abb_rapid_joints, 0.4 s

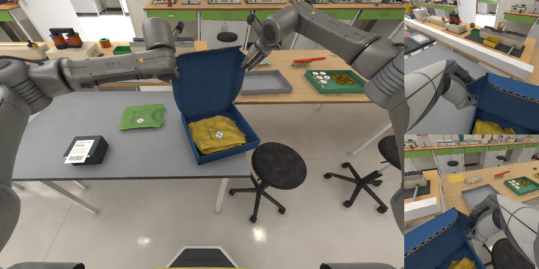R joints 81 50 -62 64 -111 63 -97, 837 -186 288, 20 48 -85, 79 -59 -15, 13, tips 17 38 133, 25 67 135, 6 69 135, -11 70 131. L joints 79 48 -69 108 50 -91 143, 744 115 288, 34 -39 -85, -56 -82 15, 16, tips 16 -35 133, 25 -67 135, 7 -68 135, -11 -69 131. Torso joints 726. Base. Head 0 49. Camera 136 0 622, 66 0 -75, 0 -100 0
T_ROB_R: MoveAbsJ [80.9,50.3,-62.4,64.3,-111.0,63.4,-97.4], vmax, fine, tool0;
T_ROB_R: g_MoveTo 13.5;
T_ROB_R: Set_thumb [16.6,38.1,133.4];
T_ROB_R: Set_index [24.6,66.7,134.9];
T_ROB_R: Set_middle [6.0,68.7,135.1];
T_ROB_R: Set_ring [-11.4,69.6,131.0];
T_ROB_L: MoveAbsJ [79.0,47.8,-69.1,107.6,50.2,-91.3,142.6], vmax, fine, tool0;
T_ROB_L: g_MoveTo 15.9;
T_ROB_L: Set_thumb [16.1,-35.5,133.4];
T_ROB_L: Set_index [24.6,-66.7,135.0];
T_ROB_L: Set_middle [6.5,-68.5,134.9];
T_ROB_L: Set_ring [-11.3,-69.1,131.2];
Set_torso [726.3];
Set_base [0.0,0.0,0.0];
Set_head [0.1,48.7];

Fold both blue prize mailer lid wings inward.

T_ROB_R: MoveAbsJ [80.8,50.3,-62.4,64.4,-111.1,63.3,-97.3], vmax, fine, tool0;
T_ROB_R: g_MoveTo 9.4;
T_ROB_R: Set_thumb [16.7,39.1,134.7];
T_ROB_R: Set_index [24.6,63.3,135.5];
T_ROB_R: Set_middle [6.0,64.0,135.3];
T_ROB_R: Set_ring [-11.5,65.6,131.0];
T_ROB_L: MoveAbsJ [78.9,47.8,-69.1,107.5,50.1,-91.3,142.6], vmax, fine, tool0;
T_ROB_L: g_MoveTo 11.2;
T_ROB_L: Set_thumb [16.8,-37.3,134.0];
T_ROB_L: Set_index [24.7,-64.7,135.0];
T_ROB_L: Set_middle [6.6,-63.9,135.3];
T_ROB_L: Set_ring [-11.3,-64.1,131.2];
Set_base [-0.2,0.0,0.0];
